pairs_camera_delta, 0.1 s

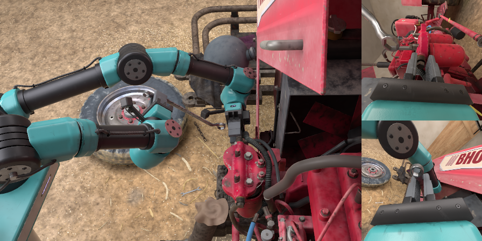R -64 -63 1255, 9 -73 68, 58 -52 -63, 12. L 173 50 1394, -7 74 -67, 23 66 71, 23. Camera 1972, -9 -67 -74

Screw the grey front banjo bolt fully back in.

R: position x=+0 y=+0 z=+0 rotation rx=+0.0 ry=+0.1 rz=-0.1 grip=-12 | L: position x=+0 y=-3 z=-4 rotation rx=+2.2 ry=-18.2 rz=+16.3 grip=+10
